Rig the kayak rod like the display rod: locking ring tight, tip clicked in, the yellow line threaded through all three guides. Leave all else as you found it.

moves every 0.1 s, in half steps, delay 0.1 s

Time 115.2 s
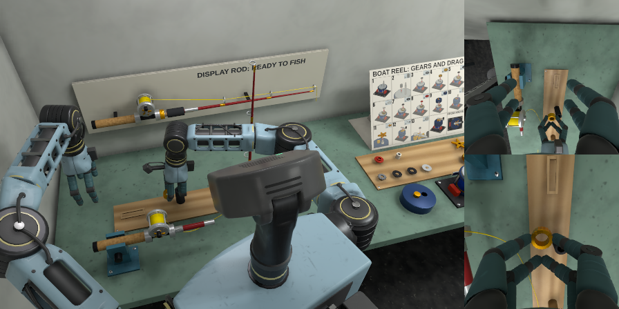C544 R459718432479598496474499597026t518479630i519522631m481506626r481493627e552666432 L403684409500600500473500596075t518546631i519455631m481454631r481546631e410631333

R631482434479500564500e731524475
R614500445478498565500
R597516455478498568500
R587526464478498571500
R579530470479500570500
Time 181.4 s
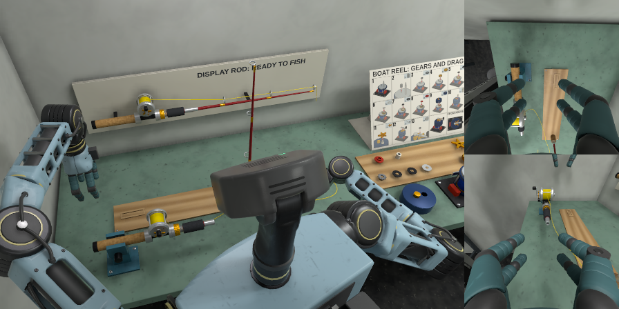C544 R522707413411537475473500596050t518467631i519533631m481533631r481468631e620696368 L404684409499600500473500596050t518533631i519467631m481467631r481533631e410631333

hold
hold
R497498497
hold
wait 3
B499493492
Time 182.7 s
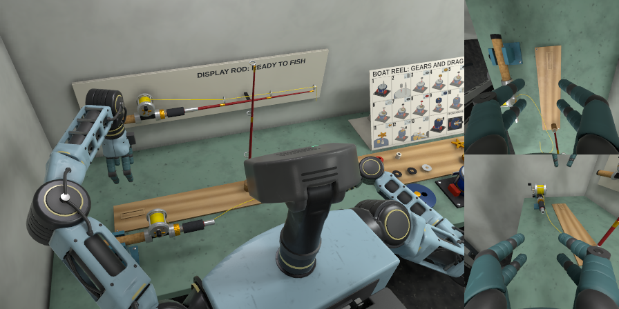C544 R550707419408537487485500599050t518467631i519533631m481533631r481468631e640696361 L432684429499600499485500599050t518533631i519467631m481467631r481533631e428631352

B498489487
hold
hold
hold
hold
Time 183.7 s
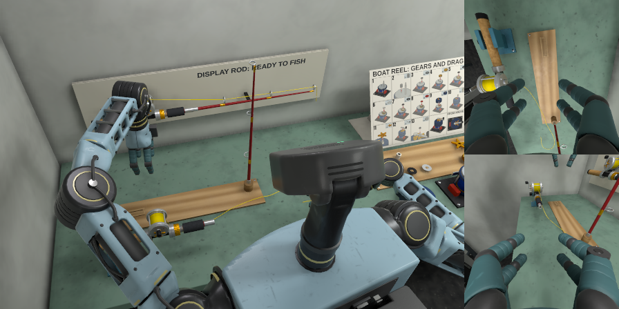C544 R553707419408538489488500599050t518467631i519533631m481533631r481468631e644696360 L436684432499600500487500599050t518533631i519467631m481467631r481533631e431631355

hold
hold
L503500497501498498500
L511508499498490493500
L528520501497476482500
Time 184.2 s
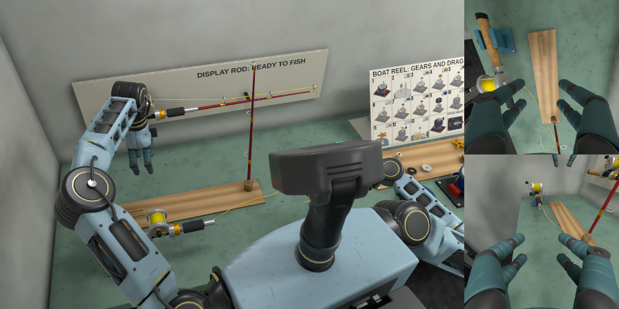C544 R554707419408537489488500599050t518467631i519533631m481533631r481468631e644696360 L436684432500600500486500599050t518533631i519467631m481467631r481533631e431631355

L553536503494458471500
L578548504487438457500e500528516
L601554506476418445500e501536520
L621556507464398435500e500546524
L634550510448382426500e499554526
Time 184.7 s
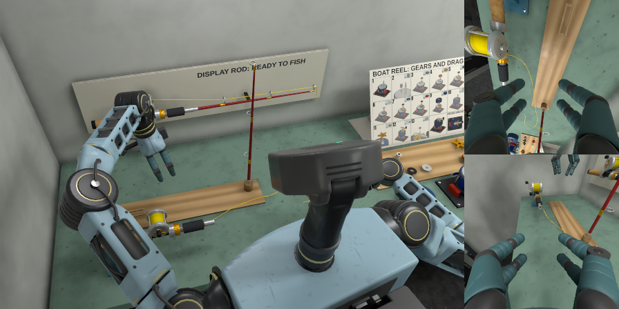C544 R554707419408538489488500599050t518467631i519533631m481533631r481468631e644696360 L453694433531595496447521582050t518533631i519467631m481467631r481533631e431637359

L640540516429372420500
L638528521409368416500
L630516528389370414500
L613506534373376411500
L594498542362386412500
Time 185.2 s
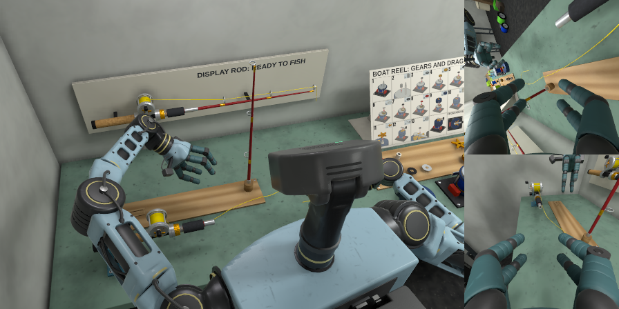C544 R554707419408538489488500599050t518467631i519533631m481533631r481468631e644696360 L482699438581559499442580486050t518533631i519467631m481467631r481533631e431651364

L572496549359400412500
L549496550362414415500
L531500550372430421500e508558507
L516504546387446429500
L507506538406460440500
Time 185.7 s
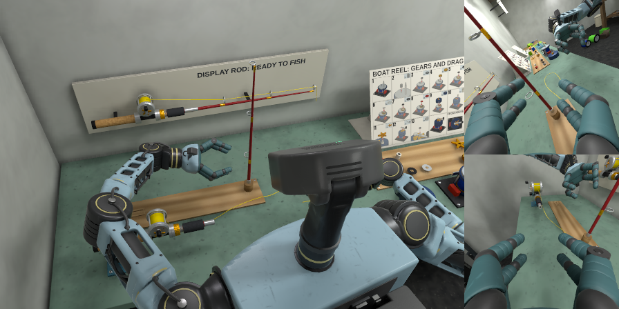C544 R554707419408538489488500599050t518467631i519533631m481533631r481468631e644695360 L493697449597513520514536408050t518533631i519467631m481467631r481533631e432664366

L502508528430472453500
L500504516455482469500
hold
hold
L498498499
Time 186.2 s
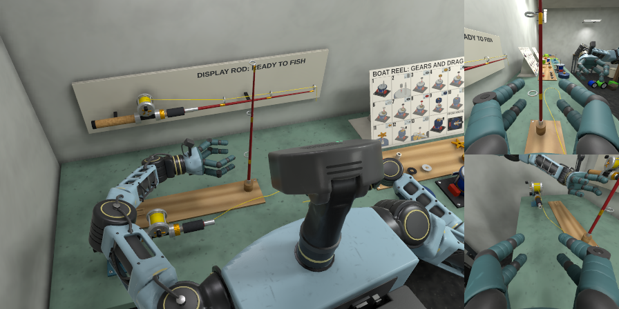C544 R554707419408538489488500599050t518467631i519533631m481533631r481468631e644695360 L493698454595500531531500405050t518533631i519467631m481467631r481533631e433668366

hold
hold
hold
Re487522499
Re464554493
Re438584489
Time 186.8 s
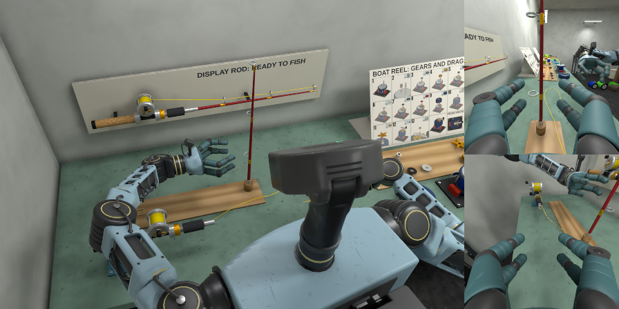C544 R554707419408537489488500599050t518467631i519533631m481533631r481468631e642698359 L493698454595500531531500405050t518533631i519467631m481467631r481533631e433668366

Re418596490
Re406598495
Rt500493500i500507500m500507500r500492500e404586504 L503500497t500495500i500505500m500505500r500495500
R500498500503496497500t500481500i500519500m500519500r500481500 L514500502
R503494503507490495500t500480500i500520500m500521500r500479500e469526529 L530500508t500495500i500505500m500505500r500495500
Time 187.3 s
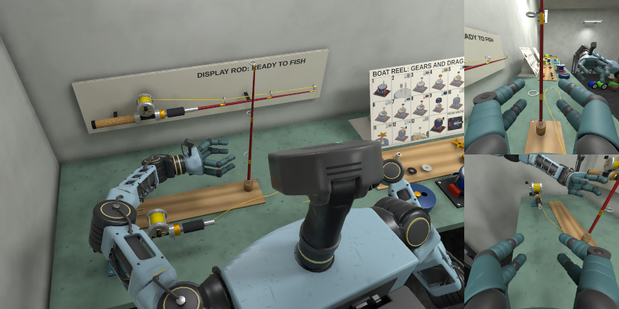C544 R554707419408538489487499599062t518461632i519538631m481538631r481462632e625716358 L494698454595500531531500405044t518530631i519469631m481470631r481530631e433669367

R508492507514482491500 L551498515t500495500i500505500m500505500r500495500
R511488509519474487500m500508499 L565498519t500495500i500505500m500505500r500495500
R514486512524468484500 L567500521t500495500i500505500m500506500r500495500
R516484512526464483500 L561500518t500495500i500505500m500506500r500495500
R516484512527464481500i500501500e517476581 L548500512t500495500i500505500m500506500r500495500
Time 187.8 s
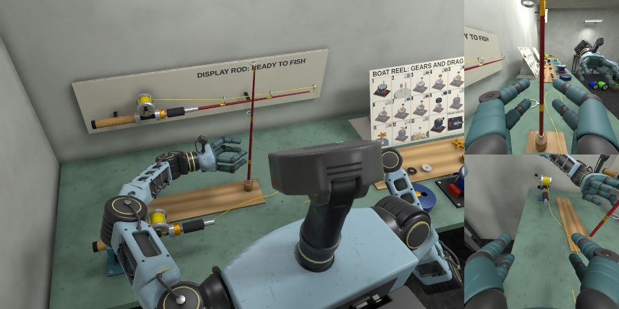C544 R556705421415547478469489595091t518446631i519553631m481554631r481446631e627715370 L505698458595500531531500405031t518523631i519476631m481477631r481524631e439670371

R515484513527464481500e511476579 L532498506t500495500i500505500m500506500r500495500
R514484512527464481500e510472574 L517498502t500495500i500505500m500506500r500495500
R514482512527464481500 Lt500495500i500505500m500506500r500495500
R514484512527464481500 Lt500495500i500505500m500506500r500495500
R514484512530464481500 Lt500495500i500505500m500506500r500495500
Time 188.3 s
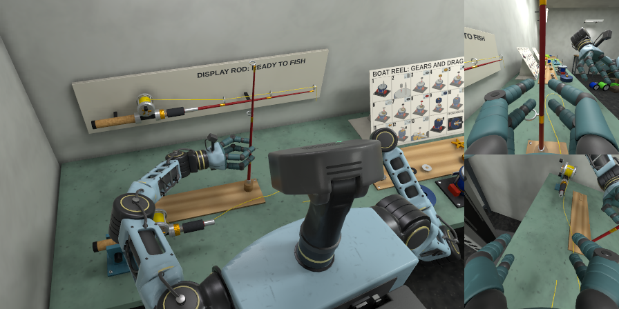C544 R559702424429563468444478580091t518446631i519554631m481554631r481446631e630708385 L510698459595500531531500405016t518515631i519483631m481485631r481517631e442670372

R514484512529464482500 Lt500495500i500505500m500506500r500495500
R515484510529462482500 Lt500495500i500505500m500506500r500495500
R515484510527462481500 Lt500495500i500505500m500506500r500495500
R515484510527464481500 Lt500501500i500505500m500501499r500495500
R515482510527464481500 Lt500501500i500505500r500499500
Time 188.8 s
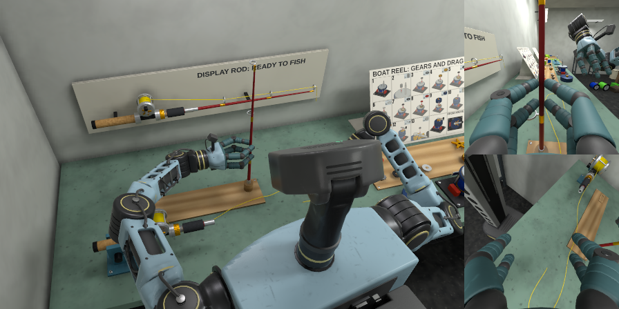C544 R563700426447578466422473557091t518446631i519554631m481554631r481446631e632699396 L510698459595500531531500405006t518511632i519489632m481489632r481512631e442670372

R515482510527464481500 Lt500490495i500513494m500516492r500487494
R515484510527464481500 Lt500476487i500530480m500535478r500469480
R514484512529464482500 L498496496t500466477i500542463m500546461r500456462
R513484509529464482500 L500488497t500467476i500543459m500546457r500456459
R513484509529464482500e509446526 L500474497r500457461
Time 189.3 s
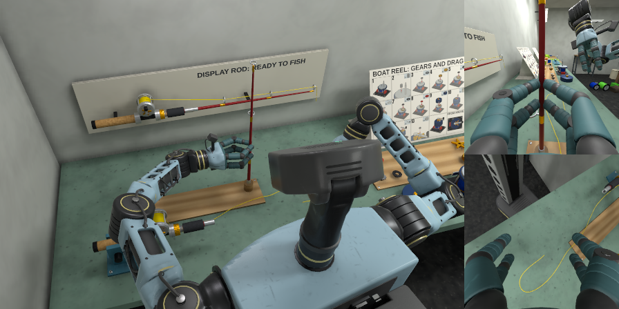C544 R566697429467590471408475529091t518446631i519554631m481554631r481446631e633689404 L509698459595500531531500405001t518508630i519491631m481491631r481509630e442670372

R515484507527464481500e513442522 L500454497
R515486510527464481500e513438519 L500436494t500469478i500543459
R515484510527464481500e508444518 L501426490504496501500
R513484509527464481500e505450515 L503428487509492502500
R515484507527464481500e506452511 L507438480516484506500
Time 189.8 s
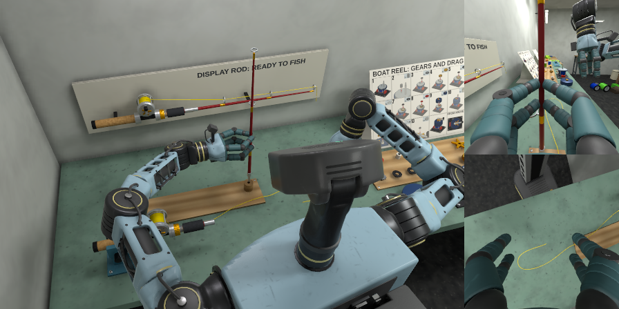C544 R570694432485598483401485500091t518446631i519554631m481554631r481446631e635678408 L510687459594500533533502406001t518508629i519491631m481491631r481509630e437663370

R516486509529462482500e506456505 L512448474522476508500e452472461
R518486513524462484500e509462502 L515458468528470511500
R521486521522460487500e504468501 L517464462531468513500
R529488533516458490500e504476498 L517472462532466515500
R536490547511456494500e507484495 L518476460532466518500
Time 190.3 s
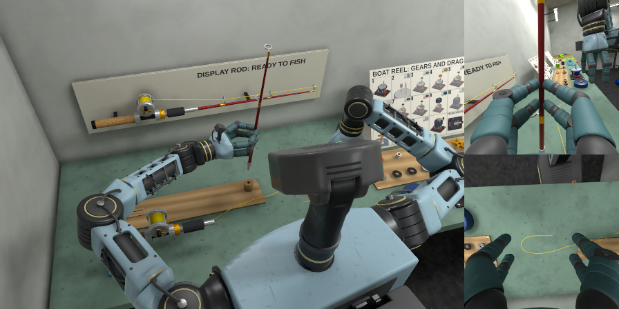C544 R574691437498600498404498471091t518446631i519554631m481554631r481446631e637670408 L513678454586500551550522416000t518508629i519491631m481491631r481509630e427661361

R541492557505454497500e507490495 L520482462531466519500
R543492564503452500500e500492500 L519486463530466521500
R546490566503450500500e497496503 L519490463529466522500
R546492566501452498500e499492504 L517494465527466524500
R546492563501452498500e498490506 L516498463526466525500
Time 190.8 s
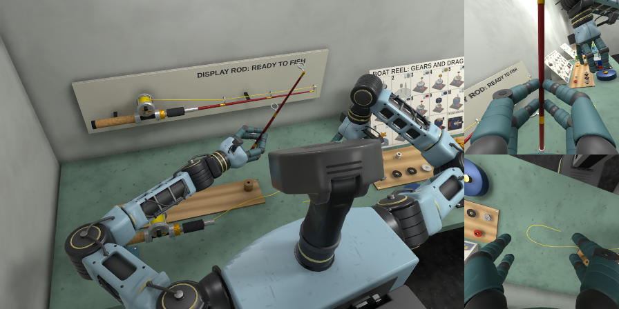C544 R583690450500600499419499441091t518446631i519554631m481554631r481446631e638667407 L517675447571499570562546437000t518508629i519491631m481491631r481509630e424679354

R541492559501456498500e495490509 L516502463525464527500
R533494547503466500500 L516508463525464527500t500469479i500544458
R522496532503476500500 L517514465523464528500
R511496518 L517520465522464527500
L517524465520464528500e545558494
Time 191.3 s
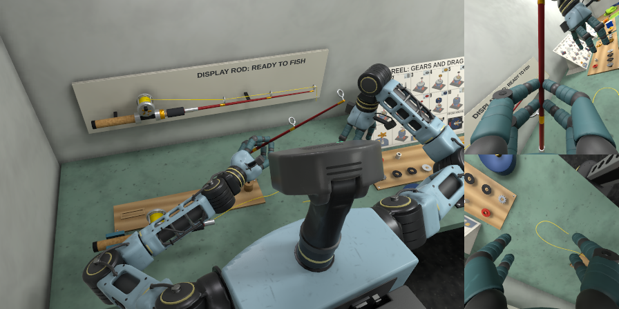C544 R590689460500600500435500424091t518446631i519554631m481554631r481446631e637666408 L520678441552499585563568462000t518508629i519491631m481491631r481509630e431697350

R500498500501498498500 L520530465518464529500
L520536465516466530500
L520542465515464532500
L520548465514464533500
L520552465511464533500
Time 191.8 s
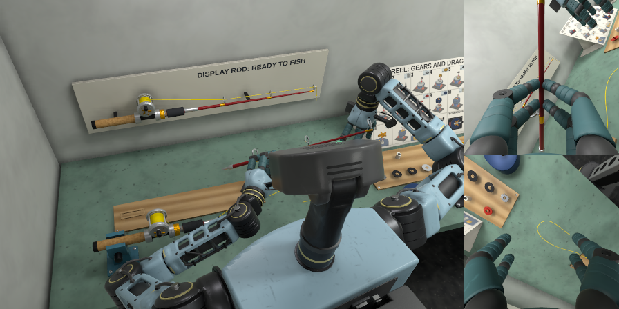C544 R590689460500600500436500423091t518446631i519554631m481554631r481446631e637666409 L524686434529497596553584486000t518508629i519491631m481491631r481509630e442708349

R495498496 L520558465510464535500e555538500
R482496493500494500500 L519562466507464535500e558534500
R464494487500488500500e488500514 L519568466507464535500e559532499
R435492478500478500500e478496526 L520572465504466535500e564532497
R406492468500470500500e466492536 L520576465502466534500t500470480i500544457e566530494
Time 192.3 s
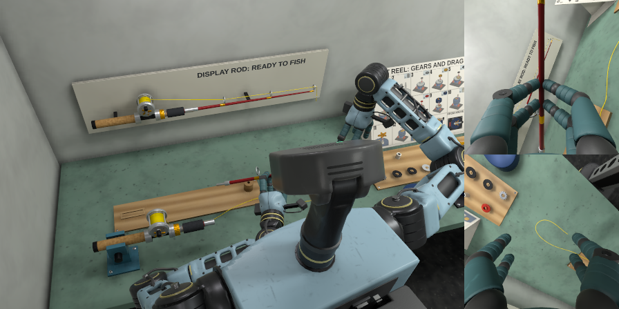C544 R585689459500600500440500420091t518446631i519554631m481554631r481446631e635666411 L528699428505496600532595502000t518508629i519491631m481491631r481509630e454715349

R384490460500464500500e451492547 L520580465501464535500e570528492
R372488458500460500500e439492555 L519582466498464536500e572526491
R366488456499458502500e429490558 L520584467497466534500e573524489
R365488454500456503500e418490558 L519578469497468531500e569520488
R365488454500456503500e409490556 L514564475497476524500
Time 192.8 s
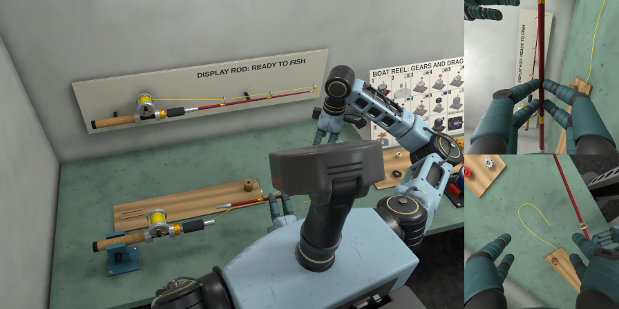C544 R560687451501600500464500407091t518446631i519554631m481554631r481446631e622664422 L531716422482495598507600506000t518508629i519491631m481491631r481509630e468721347

R365488454499456502500e402490552 L510544482497482516500
R365488454499456502500e396490547 L505524488498490509500
R365492452500458500500
R371502444502460501500
R380514433500464503500 L500500497
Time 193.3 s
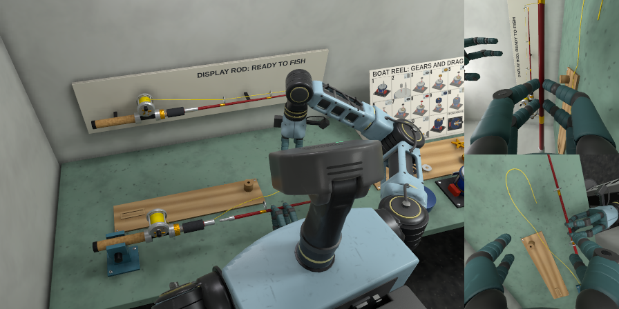C544 R533685442501600500494500400091t518446631i519554631m481554631r481446631e601662431 L532722420474494596499600506000t518508629i519491631m481491631r481509630e473722346

R392532423500468503500
R402544415499472502500 Li500544456
R406552410499474502500e422506504
R407554406499476502500e429482502
R410552409499478502500e432468499
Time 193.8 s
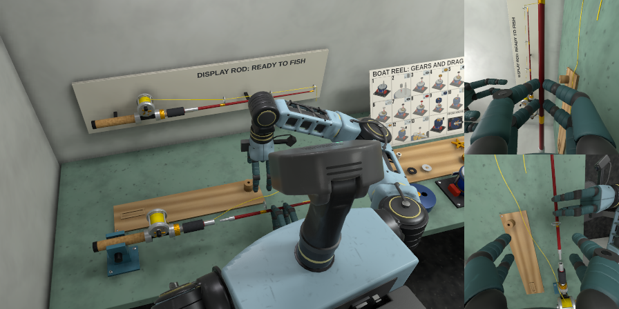C544 R512694426501600500515500401091t518446631i519554631m481554631r481446631e583663433 L532722420474495596499600505000t518508629i519491631m481491631r481509630e473722346

R420550415499480502500e432476496
R437540432499484502500e441492494
R455528451500488503500e457502495
R474516472
hold
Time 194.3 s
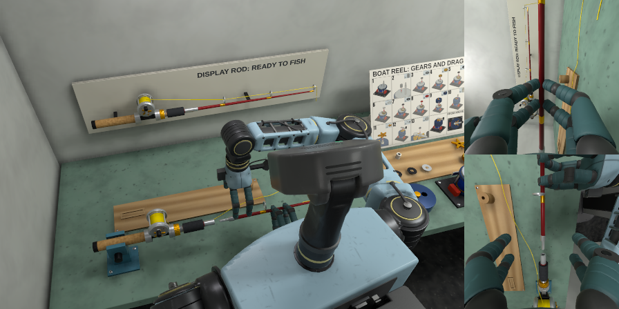C544 R500701413501600501525500403091t518446631i519554631m481554631r481446631e572660432 L532722420474495596499600505000t518508629i519491631m481491631r481509630e473722346

R497502495499498502500
hold
hold
R498498499
R489502509 L500500497504500501500t500470481i500544455m500546458
R476506522 L500500497510500504500
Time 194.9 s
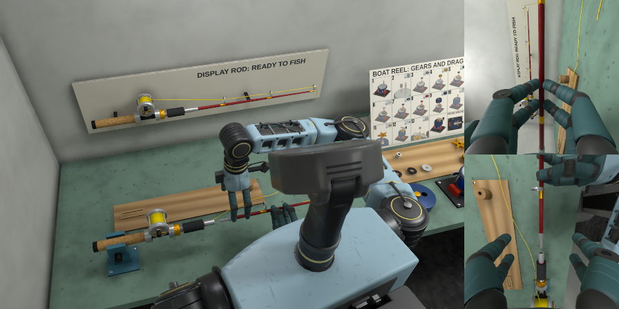C544 R499702412500600500526500403091t518446631i519554631m481554631r481446631e571661432 L532722420474494596499600505000t518508629i519491631m481491631r481509630e473722346

R456514541 L498502499519500506500
R437522557 L500502500528500508500
R424528569 L500504500533500508500
R420532571 L500502500535500509500
R421544564 L498502499529498506500
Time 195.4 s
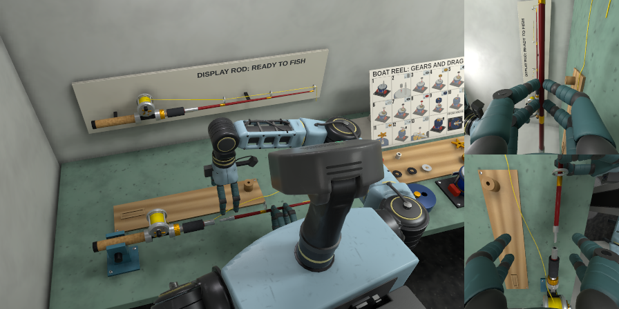C544 R489705423501600499526499404091t518446631i519554631m481554631r481446631e562662429 L532722420475478594494598521000t518508630i519492630m481492631r481509630e475721347

R426554549 L498500499522500506500
R441554534
R457546519 L498500499506500502500
R475530507
hold
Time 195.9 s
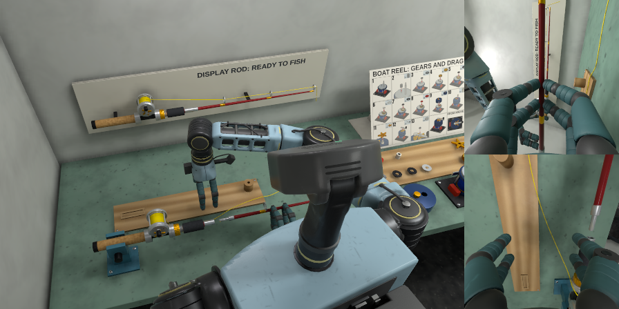C544 R476715431501600499526499404091t518446631i519554631m481554631r481446631e551665424 L532722420475466591491594533000t518508630i519492630m481492631r481509630e476721348

hold
hold
L501498498
hold
hold
hold
L501500498t500470481i500544454
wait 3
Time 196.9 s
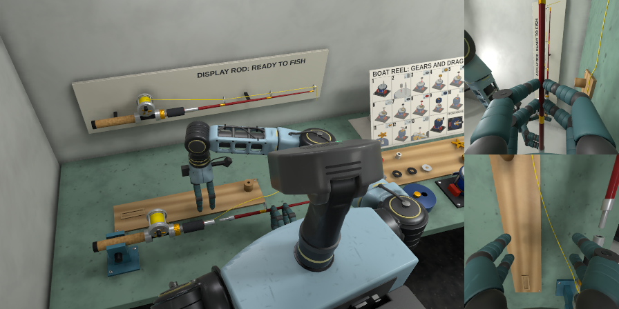C544 R475717432500600500526500403091t518446631i519554631m481554631r481446631e551665424 L532722420475466591491594533000t518508630i519492630m481492631r481509630e476721348

L498498499
L494496498501500498500
L490496496
L487498494
L487498494
L487500494500498500500
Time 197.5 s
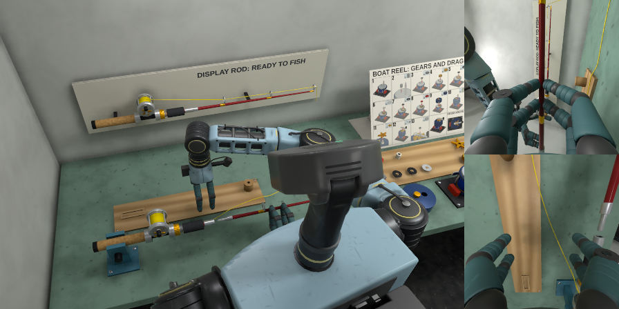C544 R475717432500600500526500404091t518446631i519554631m481554631r481446631e551665424 L530722420475466591492594533000t518508630i519492630m481492631r481509630e474721347

L488498495
L487500494
L487498494
L485500495
L485498495
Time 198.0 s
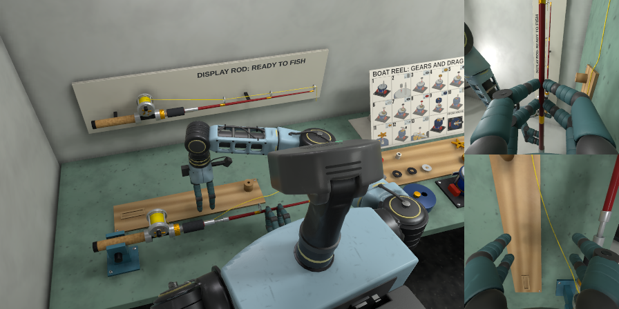C544 R475717432500600500526500403091t518446631i519554631m481554631r481446631e551665424 L528722419474466590491594533000t518508630i519492630m481492631r481509630e472721347

L485500495
L487500494
L487500494
L487498494
L484498494
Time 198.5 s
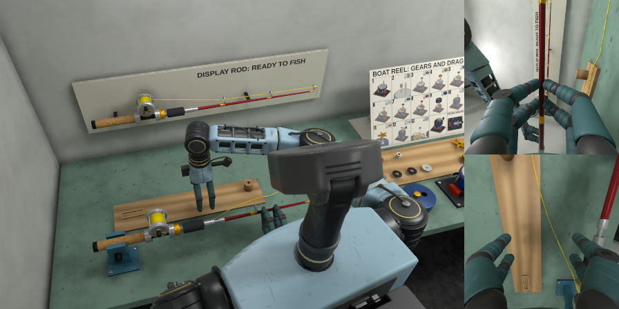C544 R475717432500600500526500404091t518446631i519554631m481554631r481446631e551665424 L525722418474466590491594533000t518508630i519492630m481492631r481509630e469721346

L484498494
L485498495e483496504
L487498494t500471482i500544453
R501498498 L485500495
L488500495
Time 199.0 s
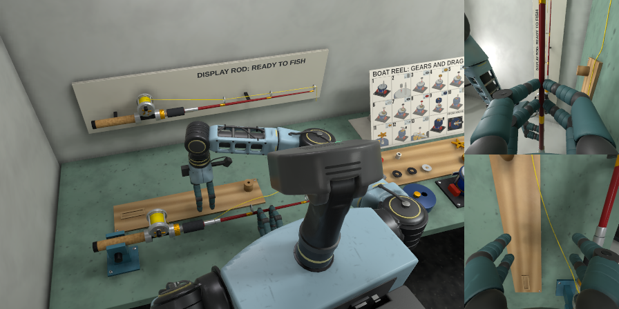C544 R475717432500600500526500403091t518446631i519554631m481554631r481446631e551666424 L522722418474466591491594533000t518509630i519492630m481492631r481509630e466721346

L501500498
hold
R495500496 L501498498
hold
hold
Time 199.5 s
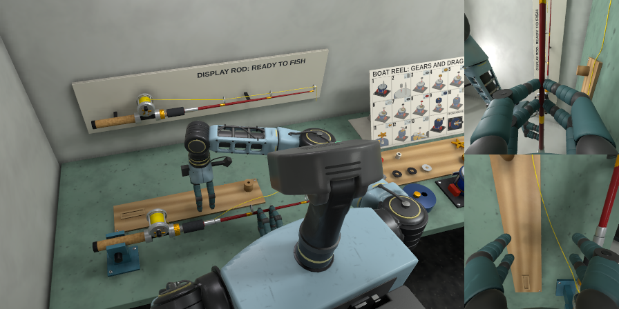C544 R475716432500600500526500404091t518446631i519554631m481554631r481446631e551666424 L522722418474466590491594533000t518509630i519492630m481492631r481509630e466721346

hold
L495500496
L491500495
L487500494
L484498494
L481498494
L478498494
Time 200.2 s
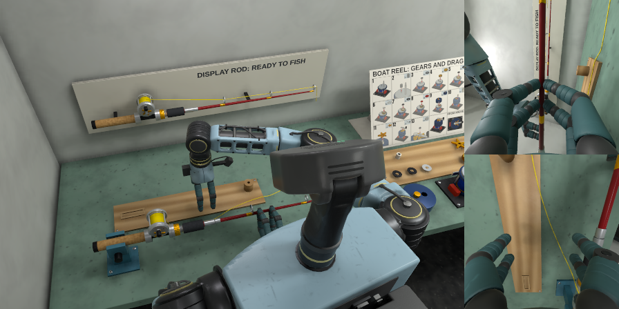C544 R476716432500600500526500403091t518446631i519554631m481554631r481446631e551666424 L522722417475466591491594533000t519509630i519492630m481492631r481509630e465721346

hold
Lt500468477i500542460m500545457r500457461
hold
hold
L487500497
L494500498
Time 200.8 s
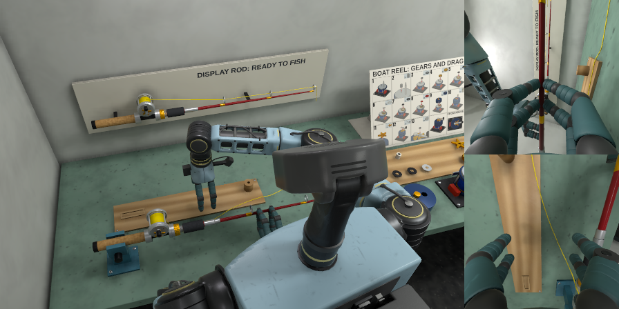C544 R476716432500600500526500403091t518446631i519554631m481554631r481446631e550665424 L522722417475466591491594533000t519508630i519492630m481492631r481509630e464721346

L498498499
L503498500
L504498501
L507498501
hold
